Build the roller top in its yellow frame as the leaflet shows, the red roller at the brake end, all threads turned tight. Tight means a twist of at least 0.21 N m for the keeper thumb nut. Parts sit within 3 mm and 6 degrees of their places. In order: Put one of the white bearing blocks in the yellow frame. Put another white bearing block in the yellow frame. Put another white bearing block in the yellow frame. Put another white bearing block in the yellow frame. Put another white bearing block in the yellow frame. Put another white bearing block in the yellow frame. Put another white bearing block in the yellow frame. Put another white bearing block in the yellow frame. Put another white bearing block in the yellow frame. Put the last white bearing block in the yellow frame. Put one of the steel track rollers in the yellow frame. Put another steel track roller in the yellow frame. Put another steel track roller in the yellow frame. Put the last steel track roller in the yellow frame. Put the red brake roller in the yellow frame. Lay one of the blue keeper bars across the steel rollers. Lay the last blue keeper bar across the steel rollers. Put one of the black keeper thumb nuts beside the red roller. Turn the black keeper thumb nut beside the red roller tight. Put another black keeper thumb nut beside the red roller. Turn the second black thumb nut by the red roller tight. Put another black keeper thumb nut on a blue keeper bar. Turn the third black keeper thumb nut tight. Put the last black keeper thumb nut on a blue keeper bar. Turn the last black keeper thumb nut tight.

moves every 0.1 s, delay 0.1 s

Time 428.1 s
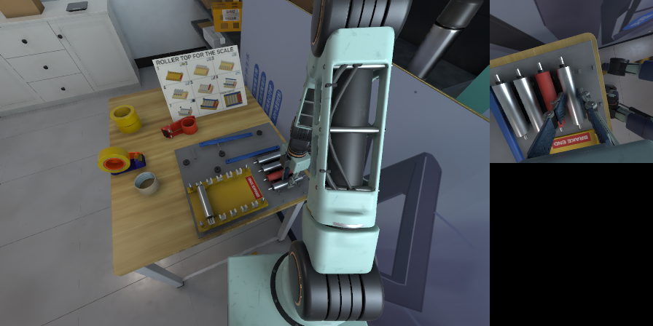C553 R545670358501600500539499408029e535520320

R492455498501494502500
R473465493503483505500
R455483488504471509500
R443495485506463511500
R438498484507460513500
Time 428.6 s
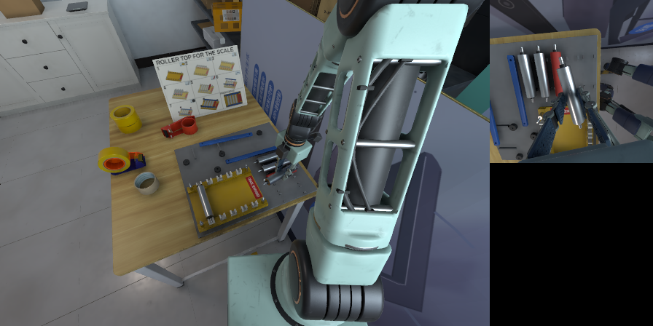C553 R530654354490599504566509425029e538509305

R436499483507459513500
R436500484507459514500
R436500484506459514500
R436500483506459514500
R439501484507461513500
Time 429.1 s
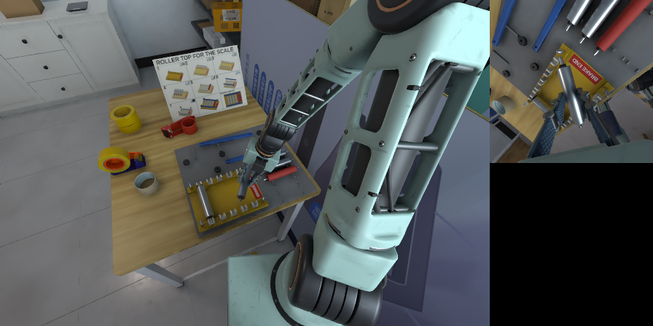C553 R496654345465594499594534494029e547514311

R447505486506467512500
R464514490504477509500
R481521495502488505500
R491521498501495503500
R497515500
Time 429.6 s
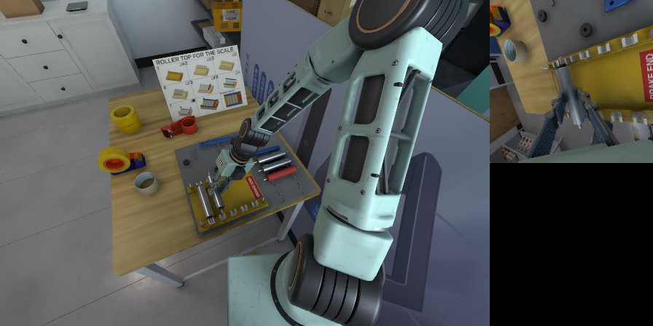C553 R476661339455588488581546537029e549526325

R500508500
hold
hold
hold
hold
R500501500
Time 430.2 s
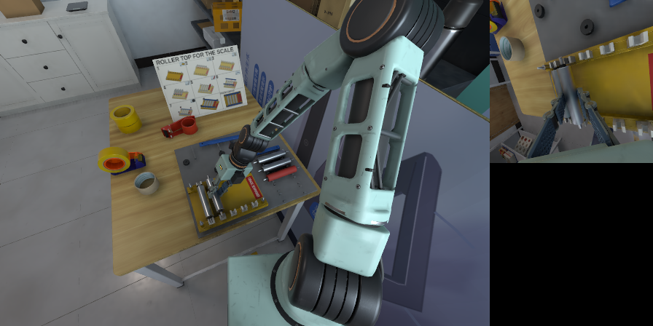C553 R476664340454588488580547537029e549528327

R500503500
R500505500
R500505500
R500504500
R501504499
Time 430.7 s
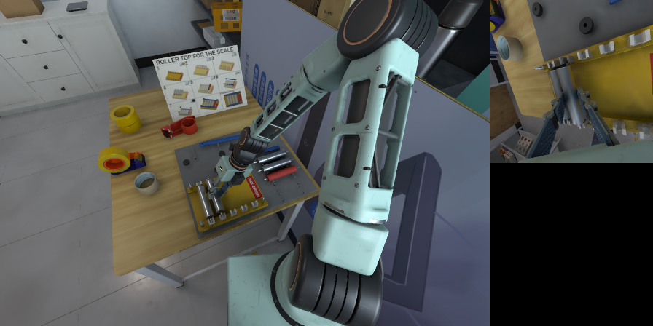C553 R475666339454588488580547537029e549530328

R501504498499500500500
R500504499498500499500
R500504500498500499500
R500504501497500498500
R500504501496500498500
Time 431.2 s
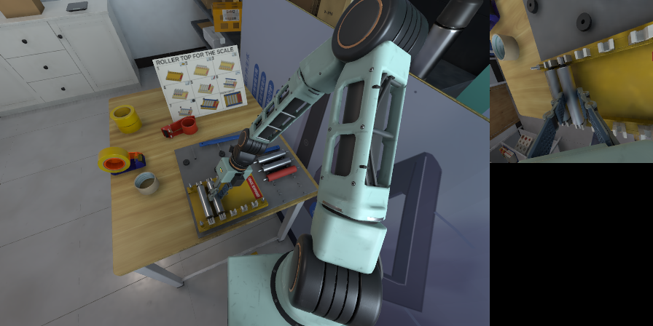C553 R476669339455588485581547536029e547532330

R499504501497500499500
hold
R500499500
hold
hold
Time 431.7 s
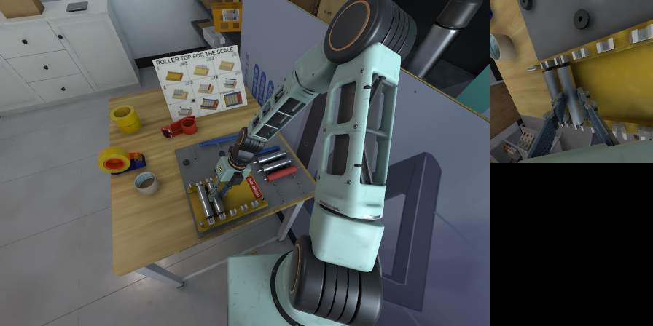C553 R475670339457588482581547534029e546533331

R501500500
hold
hold
R500500500500500500510
R500500500500500500507
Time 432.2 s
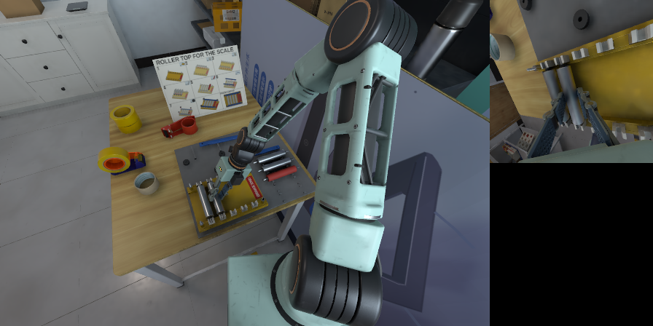C553 R476670339457588482581547534029e546533331

hold
hold
R500499500
R504492501
R508484503
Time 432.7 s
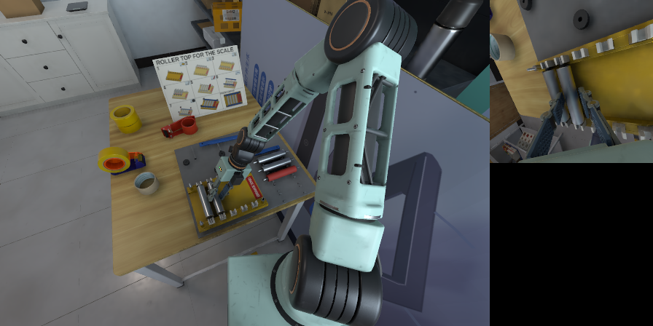C553 R476669339457588482581547534036e547532330

R512475507500504499500
R515470512499509497503
R526479524497520493500
R537493537495531490500
R542500543495536489500
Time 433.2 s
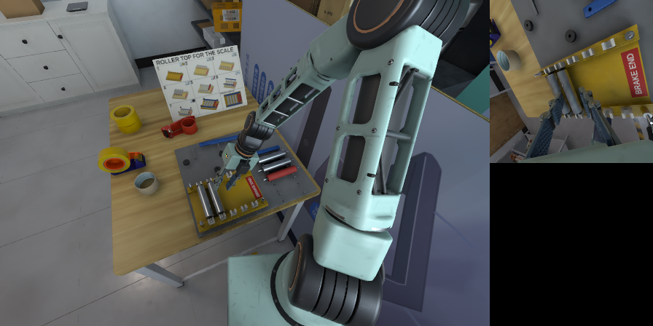C553 R486657348460591489590541513039e546520319

R544501544495536488500
R544501543495536487500
R544501543495537487500
R544500543496537487500
R544501543496537487500
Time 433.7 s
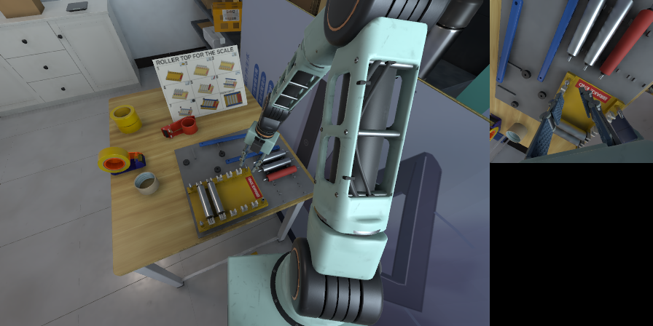C553 R510657371478598501583519447039e534519319

R542501541496535488500
R539502538496532488500
R530507528497524491500
R518513517499514494500
R509515507500507496500
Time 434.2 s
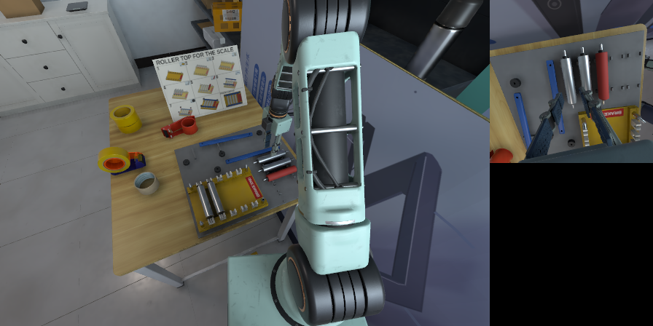C553 R530659390498600500543501410039e524529328

R502513502
R500508501
R500503500
hold
hold
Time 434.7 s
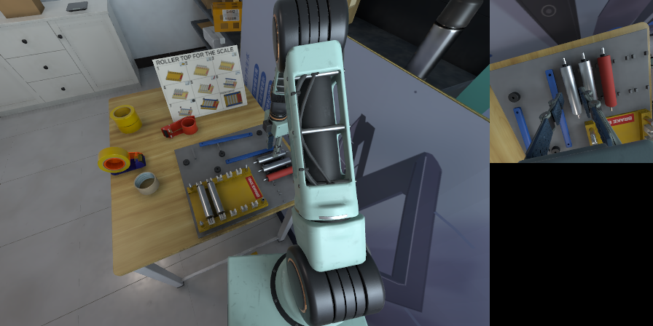C553 R531664391500600500540500408039e523531330

hold
R499507501500501500500
R499513502
R499518501
R500519501500501500500
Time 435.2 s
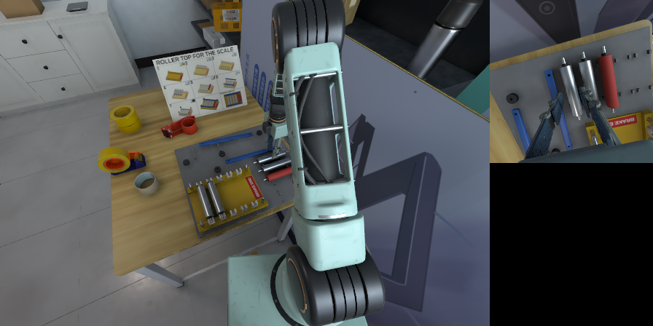C553 R531668392500600500539500408039e523534333

R500515500
R500510500500500500495
R501505499
R501501498500500500484
hold
